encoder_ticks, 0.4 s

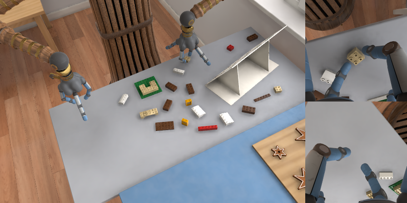R joints 96 79 -121 130 61 -74 -46, 388 -449 122, 0 0 -100, 5 100 0, 41, tips 0 -30 179, 146 0 157, 0 30 179, -146 0 157. L joints 65 72 -142 135 38 -71 28, 321 231 29, 0 0 -100, -51 86 0, 44, tips 0 32 178, 143 0 160, 0 -31 179, -146 0 157. Torso joints 425. Base. Camera 1342 -357 1197, -56 18 -81, 42 90 -9
3146,2950,666,3528,2737,1206,1519,41,0,-30,179,146,0,157,0,30,179,-146,0,157,2792,2871,428,3582,2478,1235,2364,44,0,32,178,143,0,160,0,-31,179,-146,0,157,425,0,0,2048

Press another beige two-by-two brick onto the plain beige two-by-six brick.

3146,2950,666,3528,2737,1206,1519,41,0,-30,179,147,0,156,0,31,179,-147,0,157,2791,2867,423,3576,2473,1238,2363,42,0,30,178,147,0,156,0,-29,179,-145,0,158,425,0,0,2048
